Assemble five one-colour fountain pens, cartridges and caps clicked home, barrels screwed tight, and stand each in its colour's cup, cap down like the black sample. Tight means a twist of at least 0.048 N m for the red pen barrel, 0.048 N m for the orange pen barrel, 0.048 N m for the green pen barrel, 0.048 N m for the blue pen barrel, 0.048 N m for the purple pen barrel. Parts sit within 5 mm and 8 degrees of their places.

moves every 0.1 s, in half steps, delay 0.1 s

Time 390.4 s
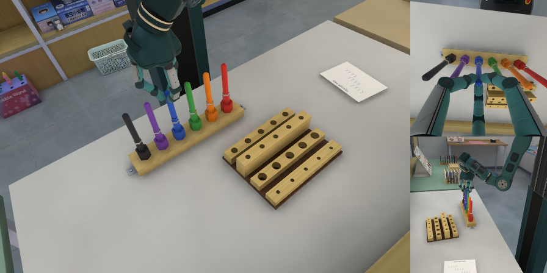C550 R469592360500600499600501506009t500487652i511507651m489506652e484559423

R500500500502508499500t500499500
Rt500498500i501501500m499501500
Rt500498500i502501500m498501500
Rt500498499m498501499
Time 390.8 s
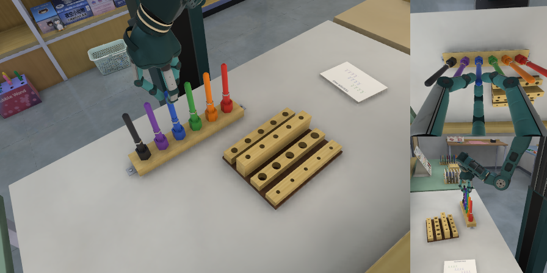C550 R469592360500600500600500502014t500485652i513508652m487508652e484559422

Rt500498500m498501500
R500500500500482500500t500498500i502501500m498501500
R501500502500442500500t500498501m498501501
R501500502500408500500t500498501i502501501m498501501
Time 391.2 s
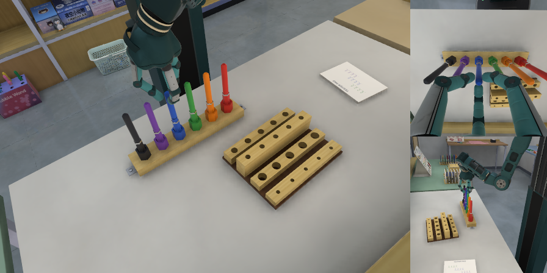C550 R469592360500600500598500520019t500482652i515509652m485509652e484560424

R499500503500396500500
R498500501499394498500
R500500500499392498500
R500500500497408499500t500505500i496498500m504498500
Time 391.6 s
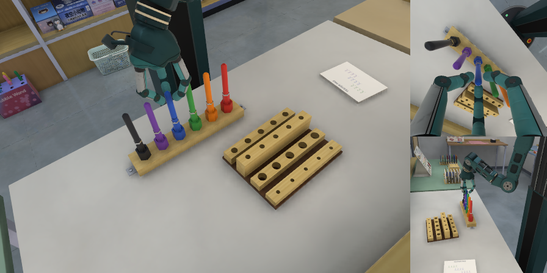C550 R469592360501600501555499583021t500481653i517510653m484509652e483562434

R499500498497446499500i495497500
R499500498498480501500t500502499i497498499m503498499
R500500500t500506497i491495496m509495496
R501500502500516500500t500510495i487493493m513493493
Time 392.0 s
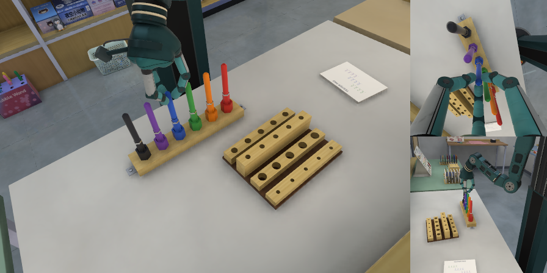C550 R469592360500600500533500594012t500486652i512507652m488507652e482562436

R501500502500556500500t500513494i484491491m516491491
R500500500500592500500t500513494i483490490m516490490
R500500500500606500500t500512494i484491490
R500500500500608500500t500511495i486492491m515492491
